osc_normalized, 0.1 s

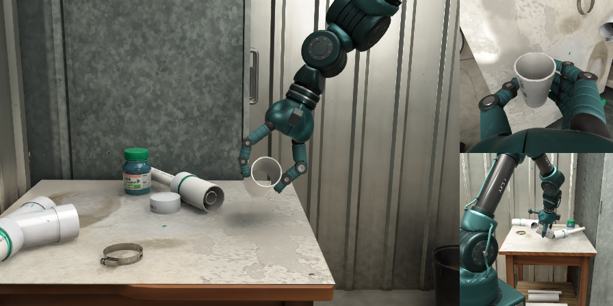R 546 190 96, 22 42 -88, 71 55 44, 50, tips 0 -37 144, 35 29 146, 12 31 147, -12 31 147, -35 30 147. Camera -95 936 366, 68 -70 -23, -72 -70 1

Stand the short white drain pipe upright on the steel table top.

[-0.033, 0.057, 0.005, 0.139, 0.089, -0.048, 0.44, 0.000, 0.000, 0.000, 0.000, 0.000, 0.000, 0.000, 0.000, 0.000, 0.000, 0.000, 0.000, 0.000, 0.000, 0.000]
